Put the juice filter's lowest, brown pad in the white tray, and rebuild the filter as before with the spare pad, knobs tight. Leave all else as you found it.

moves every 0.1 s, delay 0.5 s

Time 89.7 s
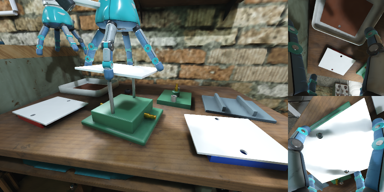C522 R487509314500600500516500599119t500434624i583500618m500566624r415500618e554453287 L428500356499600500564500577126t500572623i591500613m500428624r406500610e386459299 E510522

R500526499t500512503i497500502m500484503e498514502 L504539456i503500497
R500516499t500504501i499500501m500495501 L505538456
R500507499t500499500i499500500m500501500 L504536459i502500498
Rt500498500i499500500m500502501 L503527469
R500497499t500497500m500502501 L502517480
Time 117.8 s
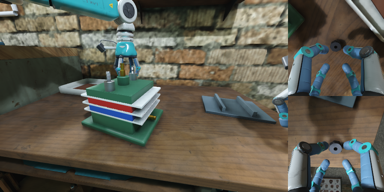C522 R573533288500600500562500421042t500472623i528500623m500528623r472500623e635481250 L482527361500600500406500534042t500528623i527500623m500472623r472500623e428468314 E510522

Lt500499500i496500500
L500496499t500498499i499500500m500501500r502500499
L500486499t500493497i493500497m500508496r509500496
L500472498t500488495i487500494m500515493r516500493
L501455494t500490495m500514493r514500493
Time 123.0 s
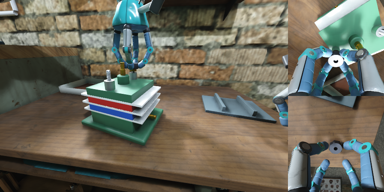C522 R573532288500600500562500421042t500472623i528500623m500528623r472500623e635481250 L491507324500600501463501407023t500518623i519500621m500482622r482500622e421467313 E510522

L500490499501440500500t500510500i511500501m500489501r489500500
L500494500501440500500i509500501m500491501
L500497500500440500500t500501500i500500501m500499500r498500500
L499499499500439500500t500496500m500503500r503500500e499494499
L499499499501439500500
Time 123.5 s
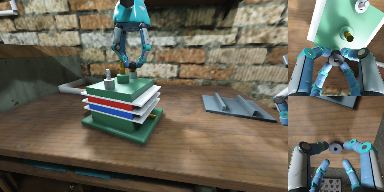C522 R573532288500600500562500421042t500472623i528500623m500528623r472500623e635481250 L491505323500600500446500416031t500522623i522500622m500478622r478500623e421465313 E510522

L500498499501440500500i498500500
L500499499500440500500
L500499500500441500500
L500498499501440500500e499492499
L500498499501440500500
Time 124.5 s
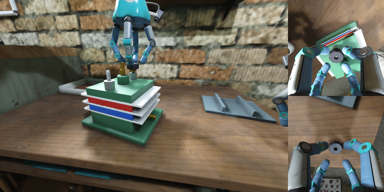C522 R573532288500600500562500421042t500472623i528500623m500528623r472500623e635481250 L491504324500600501599500511038t500526623i526500623m500475623r474500623e421458312 E510522

L500498500500439500500
L500499500501439500500
L500501499501440500500
L499503498500440500500t500496500i496500500m500504500r503500500
L500505499500440500500t500495500m500505500r504500500
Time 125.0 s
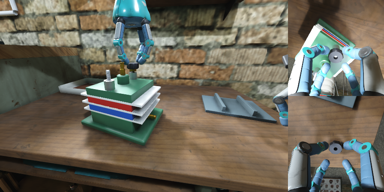C522 R573532288500600500562500421042t500472623i528500623m500528623r472500623e635481250 L491504323500600500544500590038t500526623i526500623m500475623r474500623e421455311 E510522

L500505500501444500500t500495500i496500500r504500500
L500503499501465500500t500496500i495500500m500505500r504500500e501493498
L499500499500487500500t500499500i499500500m500502500
Lt500496498i493500497m500507497r506500497
Lt500492496i489500494m500512494r510500495
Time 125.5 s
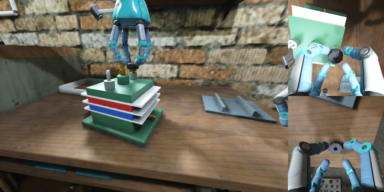C522 R573532288500600500562500421042t500472623i528500623m500528623r472500623e635481250 L491506323500600500429500571034t500524623i524500623m500476623r476500623e421452311 E510522

L500498500500504500500t500489495i485500493m500516492r514500493
L500498499500525500500t500486493i479500489m500521488r518500490
L500499499500548500500t500484491i476500487m500524486r521500488
L500499499500558500500
L500499499500560500500i477500487
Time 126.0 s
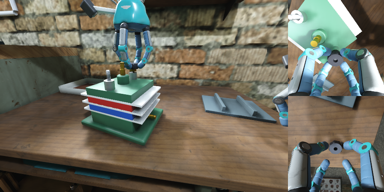C522 R573532288500600500562500421042t500472623i528500623m500528623r472500623e635481250 L491507323500600500406500535026t500519623i520500623m500480623r481500622e421450310 E510522

L500499499500560500500m500524486
L500498499499561500500m500525485r521500488
L500499499499560500500
L500499499500560500500t500483491i475500485m500526484r523500487
L500499499500560500500t500484491i476500486m500525485r521500488
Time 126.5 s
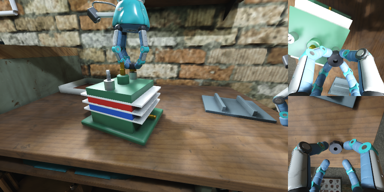C522 R573532288500600500562500421042t500472623i528500623m500528623r472500623e635481250 L491507323500600500441500581023t500518622i519500622m500481622r482500621e421452311 E510522

L500499499500561500500
L500499499500561500500
L500499499499560500500
L500499499499560500500
L500499499500560500500
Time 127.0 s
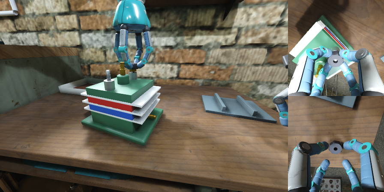C522 R573532288500600500562500421042t500472623i528500623m500528623r472500623e635481250 L492507323500600500556500583023t500517622i519500622m500481622r483500621e421458312 E510522

L500499499500561500500t500483491i475500485m500527484r523500487
L500499499499560500500t500481489i472500482m500530481r526500484
L500499499499561500500t500483491i475500485m500527484r523500487
L500499499500560500500t500481489i472500482m500529481r526500484
L500499499500561500500t500479487i469500480m500532478r529500481e499501500
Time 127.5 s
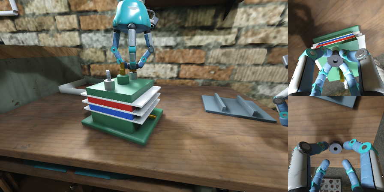C522 R573532288500600500562500421042t500472623i528500623m500528623r472500623e635481250 L492507323500600500599500484023t500517622i519500622m500481622r482500621e421461313 E510522

L500499499499560500500t500478486i468500478m500533476r530499479
L501499499499561500500
L501499499500560500500t500485492i477500487m500524486r521500488
L501499499500560500500t500495498i492500497m500509497r508500497
L501498499500552500500t500501500i501500500m500499500r499500500
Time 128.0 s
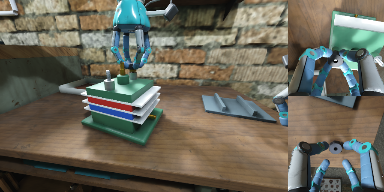C522 R573532288500600500562500421042t500472623i528500623m500528623r472500623e635481250 L491507323500600501529501404023t500517622i519500622m500481622r482500621e421464313 E510522

L501495499500511500500t500502500i502500500m500498500r498500500
L501492499500466500500t500503500i503500500m500497500r498500500
L501491499500445500500t500503500i504500500m500496500r497500500
L500493499500441500500t500510500i509500500m500491500r490500500
L499495499501440500500t500510501i509500501m500491501r488500501
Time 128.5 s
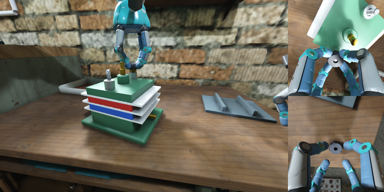C522 R573532288500600500562500421042t500472623i528500623m500528623r472500623e635481250 L491507323500600501427500431024t500518622i519500622m500481622r482500622e421466313 E510522

L499497500501440500500t500501501i501500501m500499501r498500501e499492499
L500498499500439500500
L500499499500440500500t500496500i497500500m500503500
L500498499501440500500
L499499499501439500500
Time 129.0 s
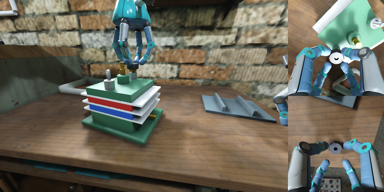C522 R573532288500600500562500421042t500472623i528500623m500528623r472500623e635481250 L492505323500600500488500401039t500527623i526500622m500474622r474500622e421463313 E510522

L499499499500439500500
L500498499500440500500
L500498500501440500500e500490498
L500499500501440500500
L500498499501440500500
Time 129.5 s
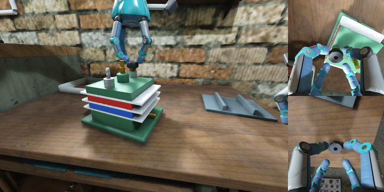C522 R573531288500600500562500421042t500472623i528500623m500528623r472500623e635481250 L492503323500600500585500447038t500526623i526500623m500474623r474500623e421459312 E510522

L500499499500440500500
L499498499500439500500
L499498499501439500500
L500498499501440500500
L500500499500440500500e502491498
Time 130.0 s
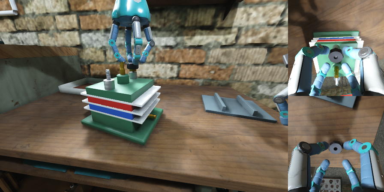C522 R573532288500600500562500421042t500472623i528500623m500528623r472500623e635481250 L492504323500600500585500553038t500526623i526500623m500474623r474500623e421455312 E510522

L500501500500440500500
L500503500501440500500t500496500i496500500m500504500r504500500
L500505499501440500500t500495500m500505500
L500504499501443500500t500495500i496500500m500505500r505500500
L499502499500465500500t500496500i496500500m500505500r505500500
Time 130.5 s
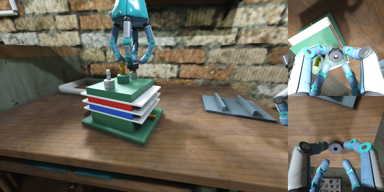C522 R573532288500600500562500421042t500472623i528500623m500528623r472500623e635481250 L491504323500600500489500599038t500526623i526500623m500474623r474500623e421451311 E510522

L499500499500487500500t500494498i492500497m500508497r508500497
Lt500482490i475500486m500526485r524500486
Lt500473481i464500473m500537471r535500473
L500499499500504500500t500476485i468500478m500533476r531500478
L500498499500525500500
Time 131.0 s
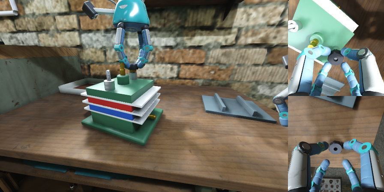C522 R573532288500600500562500421042t500472623i528500623m500528623r472500623e635481250 L492507323500600501408499539029t500521623i522500623m500478623r478500623e421449310 E510522

L500499499500548500500t500476484i467500476m500534475r532500477
L500499499499558500500t500475483i466500475m500535474r533500476
L500499499499560500500
L500499499500560500500e498505501
L500499498500560500500m500536473
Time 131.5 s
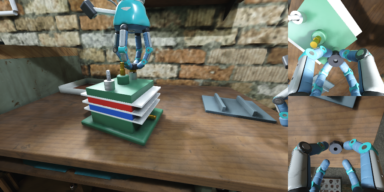C522 R573532288500600500562500421042t500472623i528500623m500528623r472500623e635481250 L491508323500600500409499541023t500518622i519500621m500481622r482500621e421450310 E510522

L500499498500560500500
L500499498499560500500
L500499498499560500500
L500499499500560500500
L500499498500561500500
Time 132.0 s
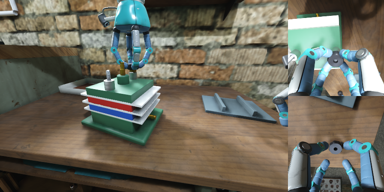C522 R573532288500600500562500421042t500472623i528500623m500528623r472500623e635481250 L491508323500600500482500598023t500518622i519500621m500481622r482500621e421453311 E510522

L500499499500560500500
L499499499499560500500
L499499499499560500500
L500499499500561500500
L500499499500561500500
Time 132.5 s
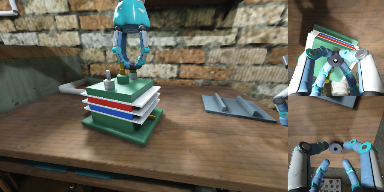C522 R573532288500600500562500421042t500472623i528500623m500528623r472500623e635481250 L492508323500600501587500549023t500518622i519500621m500481622r482500621e420458312 E510522

L500499499500560500500
L500499499500560500500
L500499499500560500500e500501500
L500499499500561501500
L500499499500561500500
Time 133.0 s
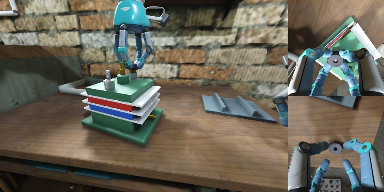C522 R573532288500600500562500421042t500472623i528500623m500528623r472500623e635481250 L491508323500600500582500443023t500518622i519500621m500481622r482500621e420462313 E510522

L500499499499560500500t500480488i472500482m500529481r527500483
L500499499499560500500t500493497i489500496m500511496r510500496
L501499499500552500500t500501500i501500500m500499500r499500500
L501496499500511500500t500502500i502500500m500498500r498500500
L500493499500466500500t500503500i503500500m500497500r498500500
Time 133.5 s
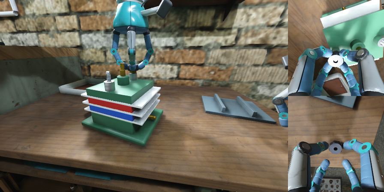C522 R573533288500600500562500421042t500472623i528500623m500528623r472500623e635481250 L491508323500600501484501401023t500518622i519500621m500481622r482500621e420464313 E510522

L500491499501444501500t500503500i504500500m500497500r497500500
L500492499501440501500t500509500i509500500m500491500r491500500
L500495499501440500500t500509501i509500501r491500501
L500497500501440499500t500501501i501500501m500499501r499500501e499492499
L499498500500440500500r502500501
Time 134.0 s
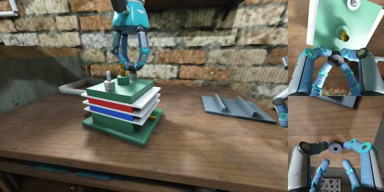C522 R573533288500600500562500421042t500472623i528500623m500528623r472500623e635481250 L491508323500600500430500429028t500520622i521500622m500479622r479500622e421465313 E510522

L499498499500440500500t500497500
L500498499501440500500
L500499499501440500500
L500499499501440500500
L500499499500440500500e498492498
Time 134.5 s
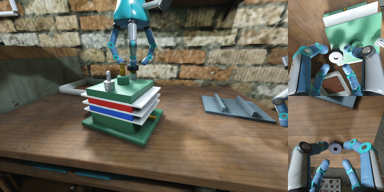C522 R573532288500600500562500421042t500472623i528500623m500528623r472500623e635481250 L491505323500600500533500406042t500528623i528500623m500472623r472500623e421460313 E510522

L499498499500440500500
L499498500501440500500
L500499500501440500500
L500499499501440500500
L500498499501440500500
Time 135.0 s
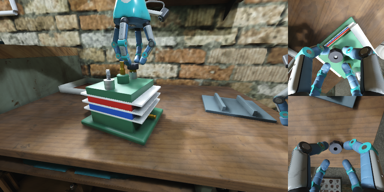C522 R573532288500600500562500421042t500472623i528500623m500528623r472500623e635481250 L491505323500600500599500489038t500526623i525500623m500475623r474500623e421457312 E510522

L500498499500440500500e500489497
L500498499500440500500
L500499499501440500500
L499501499501440500500
L500503500501440500500t500496500i497500500m500505500r504500500
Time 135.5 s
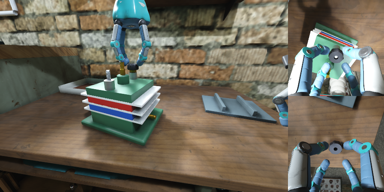C522 R573532288500600500562500421042t500472623i528500623m500528623r472500623e635481250 L491505323500600501553500585038t500526623i525500623m500475623r474500623e421453311 E510522

L500505500500440500500t500495500i496500500m500506500r505500500
L500505499500444499500t500495500i496500500m500506500r505500500
L499502499501465500500t500495500i496500500r505500500
L499500499501487500500t500499500i499500500m500502499r502500499
L500499499t500491496i486500494m500517492r515500493
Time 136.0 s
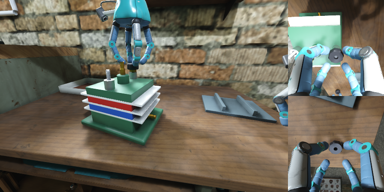C522 R573532288500600500562500421042t500472623i528500623m500528623r472500623e635481250 L491505323500600500447500585038t500526623i525500623m500475623r475500623e421448310 E510522

Lt500484491i477500487m500526485r524500486
L500499499500504500500t500486492i480500489m500523487r521500488
L500499499500525500500t500487493m500521488r519500489
L500499499499548500500t500487493m500522488r520500489
L500499499499558501500t500485492i479500488m500524486r522500488
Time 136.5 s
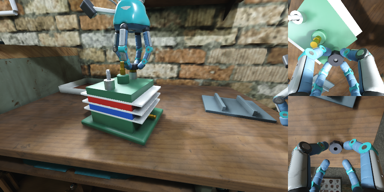C522 R573532288500600500562500421042t500472623i528500623m500528623r472500623e635481250 L491507323500600501406500535027t500520623i521500623m500480624r480500623e421447309 E510522

L500499499500560500500i478500488m500525486r523500487e499507502
L500499499500561500500
L500499499500560500500
L500499499500560500500
L500499499500560500500
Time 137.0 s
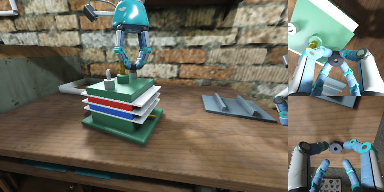C522 R573532288500600500562500421042t500472623i528500623m500528623r472500623e635481250 L491508323500600500432500574024t500518622i519500622m500481622r482500622e421450310 E510522

L500499499500560500500
L500499499500561500500
L500499499499560500500
L500499498500561500500e501504501
L500499498500561500500
